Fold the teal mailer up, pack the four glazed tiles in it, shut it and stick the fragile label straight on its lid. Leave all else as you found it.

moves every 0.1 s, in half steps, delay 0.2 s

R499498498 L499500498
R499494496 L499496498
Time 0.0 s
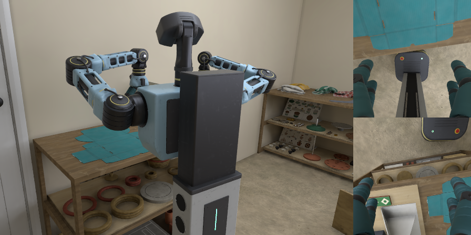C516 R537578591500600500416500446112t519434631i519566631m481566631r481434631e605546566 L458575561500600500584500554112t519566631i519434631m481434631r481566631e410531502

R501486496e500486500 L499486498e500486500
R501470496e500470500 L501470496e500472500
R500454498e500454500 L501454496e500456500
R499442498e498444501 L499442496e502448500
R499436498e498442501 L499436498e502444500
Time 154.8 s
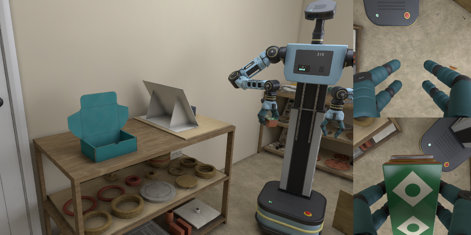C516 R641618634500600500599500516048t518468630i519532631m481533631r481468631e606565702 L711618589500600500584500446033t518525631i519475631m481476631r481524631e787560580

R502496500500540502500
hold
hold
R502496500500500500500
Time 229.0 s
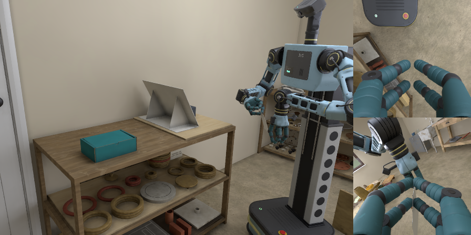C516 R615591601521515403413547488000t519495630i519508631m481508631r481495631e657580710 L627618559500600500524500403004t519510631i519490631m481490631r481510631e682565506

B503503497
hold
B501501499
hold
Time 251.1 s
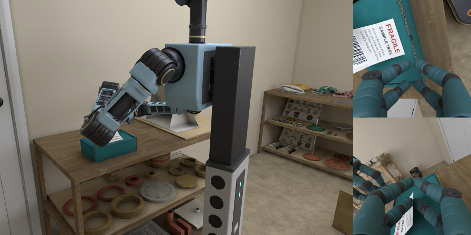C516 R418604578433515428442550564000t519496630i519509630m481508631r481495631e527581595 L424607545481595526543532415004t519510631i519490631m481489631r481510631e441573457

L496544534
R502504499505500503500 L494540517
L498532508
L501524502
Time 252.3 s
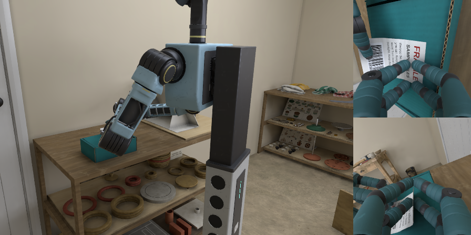C516 R418608579431516429439542568000t519496630i519509630m481508631r481495631e526581593 L425619558462582543555557439001t519507629i519490631m481489631r481507629e452581459

Lt500508503r500508503
L495510505r500508503
Lt500508503
Lt500508503r500508503
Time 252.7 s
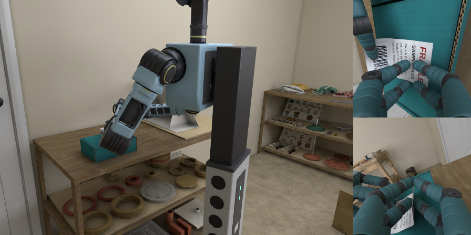C516 R418608579431516429439542568000t519496630i519509630m481508631r481495631e526581593 L424618560460581544554559440002t518509630i519490631m481489631r481509630e452581460

L498512501500500500500t500509503r500509503
Lt500509504r500509504
hold
L498512501t500509504r500509504
hold
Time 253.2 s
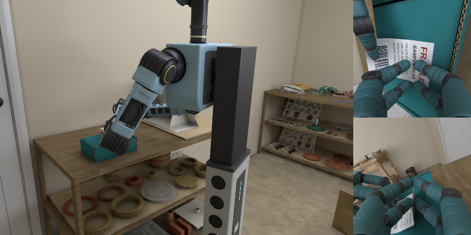C516 R418608579431516429439542568000t519496630i519509630m481508631r481495631e526581593 L423618560460580545554560440003t518509631i519490631m481489631r481509630e452581460

R498500501 Lt500510503r500510503
hold
R498502501 Lr500510503
R498502501
hold
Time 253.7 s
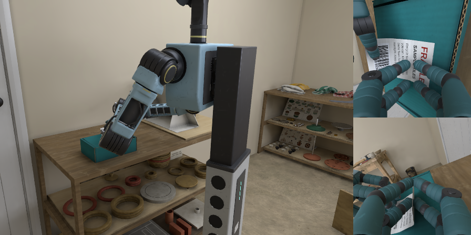C516 R418608579431516429439542568000t519496630i519509630m481508631r481495631e526581594 L423618560460580545554560440004t518510631i519490631m481489631r481510631e452581460

hold
Lt501510503
Rt500501500i500498499m500497499r500504498
Rt500493501i500504500m500503500r500496499
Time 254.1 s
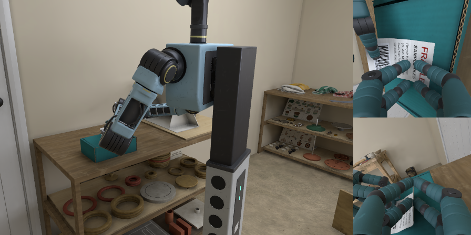C516 R418608579431516429439542568000t519496630i519509630m481508631r481495631e525581594 L423618560460580545554560440004t518510631i519490631m481489631r481510631e452581460

Rt500485501i500511501m500510500r500488500
Rt500484500i500513500m500513500r500485500
Rt500489500i500510500m500513500 Lr500510504
Ri500505500m500510500
Rm500507500 Lt501510503
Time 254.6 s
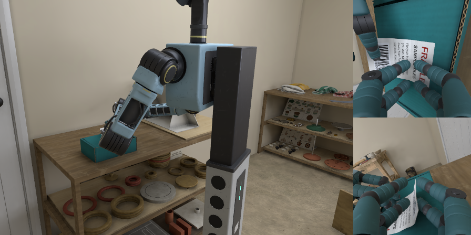C516 R418608579431516429439542568017t519483631i519516631m481514631r481486631e525581594 L423618560460580545554560440004t518510631i519490631m481489631r481510631e452581460

Rm500506501
hold
R498498501t500501500i500499500 Lr500511503
Lt500511503
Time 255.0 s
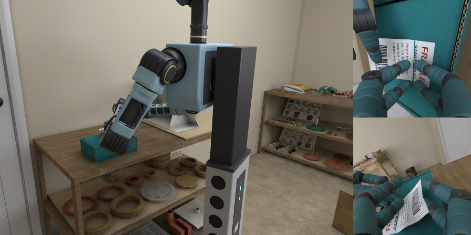C516 R418609579431516429439542568026t519479631i519521631m481521630r481479631e525581593 L423618560460580545554560441004t519510631i519490631m481489631r481510631e452581460

R497496503
Rm500498500
R497496503m500496500
R497496503
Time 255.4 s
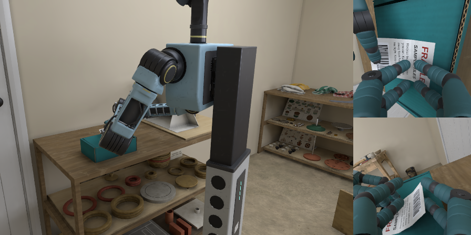C516 R418608579431516429440542568025t519479631i519521631m481524631r481479631e525581594 L423618560460580545554560440004t519511631i519490631m481489631r481510631e452581460

Lr500511503
hold
hold
R500500502
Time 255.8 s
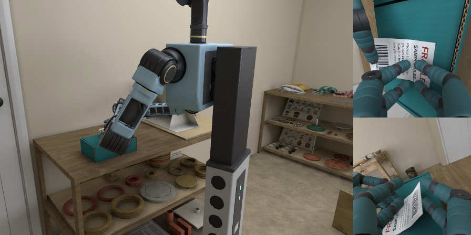C516 R417607579431516429439542568024t519480631i519520631m481521631r481479631e525581594 L423618560460580545554560441005t519511631i519490631m481489631r481510631e452581460

R497500505
R494498507 Lt501510503
R491496510
R489496510
R489496510
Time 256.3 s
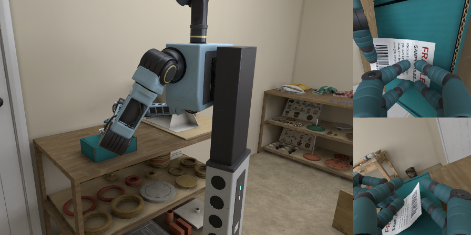C516 R417607580431516429439542568024t519480631i519520631m481521631r481479631e524580594 L423618560460580545554560440005t519511631i519490631m481489631r481511631e452581460

R491496510
R491496510
R491496512
R489498510
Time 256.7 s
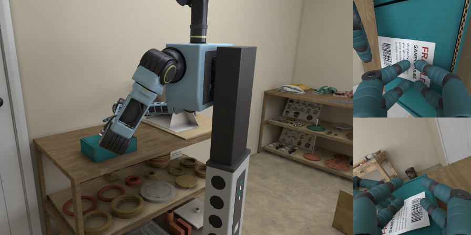C516 R415607582431516429439542568024t519480631i519520631m481521631r481479631e522579595 L423618560460580545554560440005t519511631i519490631m481489631r481510631e452581460

R489496510
R491496510
R494498509 Lt500510504
hold
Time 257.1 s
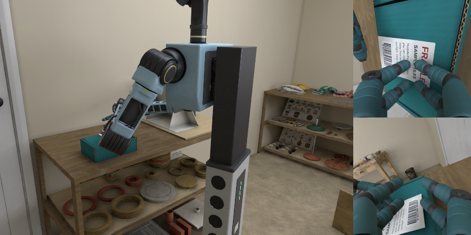C516 R414606583431515429439542568024t519480631i519520631m481521631r481479631e520578595 L423618560460580545554560440005t519511631i519490631m481489631r481510631e452581460

hold
hold
R518494521
R539488542 Lr500511504
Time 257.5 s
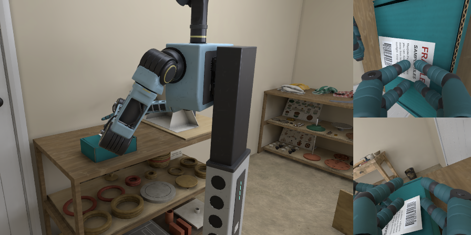C516 R413606584431516429439542568024t519480631i519520631m481521631r481479631e519577596 L423618560460580545554560440004t518510631i519490631m481489631r481511631e452581460

R571478574
R594472588 L498514501t501510503
R617474569 L490514514491500494500
R631482529e631512519 L481512526486500489500
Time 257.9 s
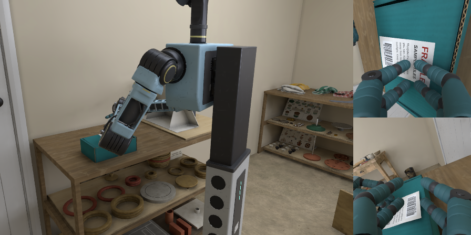C516 R419604591431516429440542568024t519480631i519520631m481521631r481479631e524578599 L423617560461580545554560440004t518510631i519490631m481489631r481511631e452581460

R635494474 L471512543479500483500r500511503
R631504432 L467512552476500480500
R627510405 L464512557481500483500
R623512396 L464512557488500489500
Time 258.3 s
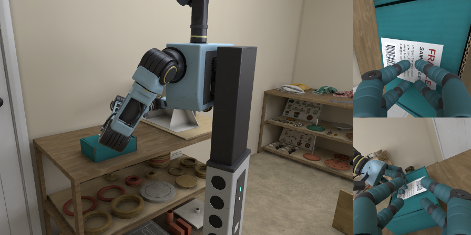C516 R437600599431517430440541569024t519480631i519520631m481521631r481479631e545580602 L422617563464584541556555438005t519511632i519490631m481489631r481511632e450580467

R624512392 L463514553t500508502r500509503
R619512395 L461516550t500506502r500507502
R604512409 L463516545r500506502
R580510431 L468518538t500504501r500505502
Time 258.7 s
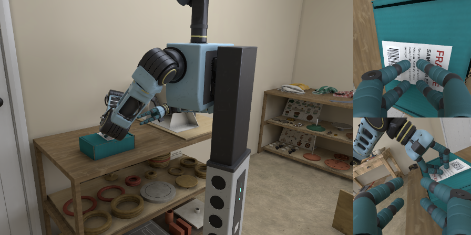C516 R462602581431517430440541569024t519480631i519520631m481521631r481479631e571580594 L416617573472591532561542433008t519514632i519490631m481489631r481514632e447575482

R547506458 L478518526t499503501r500504502
R521504480 Lt499502501r500503502
Lt499500500i500501499m500501499r500501500
L493516503t500495498i500506497m500506497r500493497
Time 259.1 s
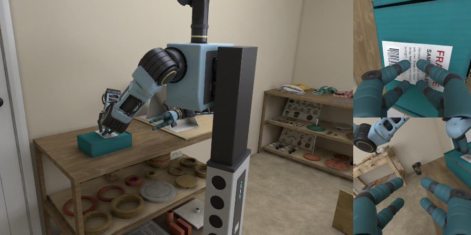C516 R478603567431516430440541569024t519480631i519520631m481521631r481479631e586575585 L411617580472591531561542433008t519514632i519490631m481489631r481514632e446572489

Lt500491497i500510496m500511496r500488495
Lt500492497i500511495m500512495r500487495
Lt500495498i500509496
R501500496 Lt500497499i500507497m500507497r500494497
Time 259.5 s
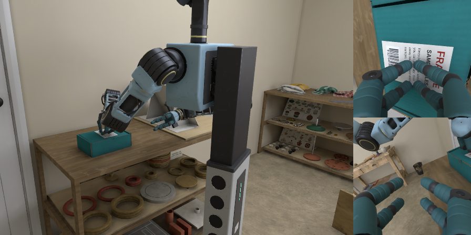C516 R479604567431516429440542568024t519480631i519520631m481521631r481479631e587575585 L410618580472591532561542433000t518508629i519494629m481494629r481508629e446572489

Lt500499500i500504499m500504499r500496499
Li500503499m500503499r500498499
Lt500501501i500502500m500502499r500499500
Li500501500m500501500r500500501
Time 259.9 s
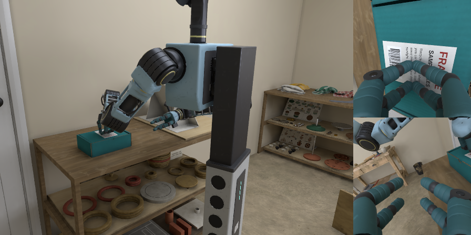C516 R478604567431516429440542568024t519480631i519520631m481521631r481479631e587575585 L410618581472590532561543433000t518506629i519494629m481494630r481506629e446572489

Lt500502501i500500501m500500499r500501501
Li500499500m500499500
R489502504504500499500 Lt500503501i500499500m500499500r500502501
R466504513511502498500
R439508525521504497500 Li500499500r500503501
R416512536531506497500
R402514543538508497500
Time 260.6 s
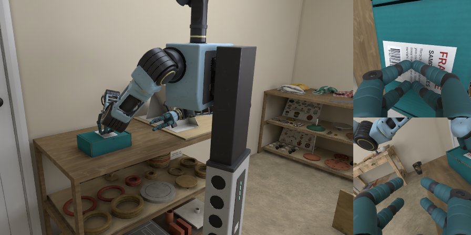C516 R476604568431517429440541569024t519480631i519520631m481521631r481479631e585575586 L410618581471590532561543433000t518506629i519492630m481491630r481506629e446572489

R394516547540508497500
R392516548540508497500 Lt500502501i500502500m500501500r500502501
R392516548542510498500 Lm500502500r500501501
R392516548542510498500 Li500502499
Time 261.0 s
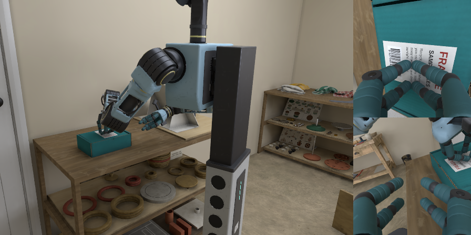C516 R461607575430532436443528577024t519480631i519520631m481521631r481479631e573579593 L410618581472590532561543433000t518507629i519491630m481491630r481506629e446572489

R392518547540510497500
R408522540534508496500 Lm500501500r500502501
R436528526526506496500 Li500499500m500500499
R464528514517504498500 Lt500503502m500499500
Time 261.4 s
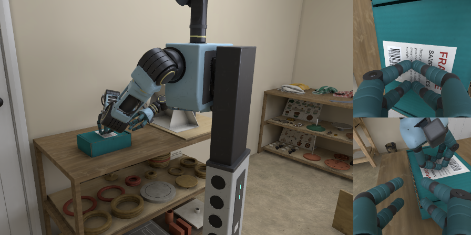C516 R442611583428546449447510584024t519480631i519520631m481521631r481479631e557581599 L410618581472590532561543433000t518506629i519492630m481492630r481506629e446572489

R486526505 Lr500503502
R496518501 L496506501
L487508511500498502500
L480510522503498505500r500503501
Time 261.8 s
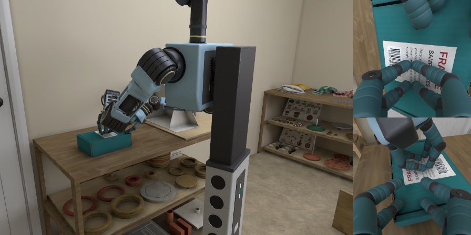C516 R433615587427553456449500586024t519480631i519520631m481520631r481479631e549582599 L410618581472590532561543433000t518506629i519491630m481491630r481506629e446572489

L474510533505498505500
L473508537506500508500
R500510500 L472506539508500508500
L475506537508500508500
